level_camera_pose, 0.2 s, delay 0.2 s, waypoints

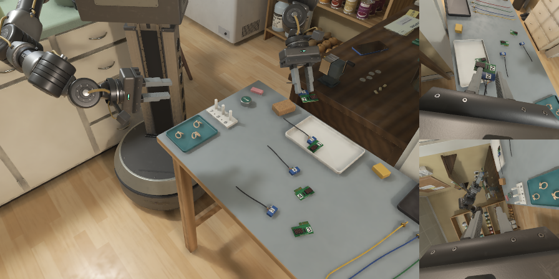R -124 549 702, 88 25 39, -23 97 -10, 32. L 274 616 782, 13 68 -72, -97 -8 -25, 29. Camera 1572, -1 73 68, 100 1 0
R469637425588525539477597490032 L568654446513568428403492475029

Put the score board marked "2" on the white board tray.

L578667444533573441414499450000
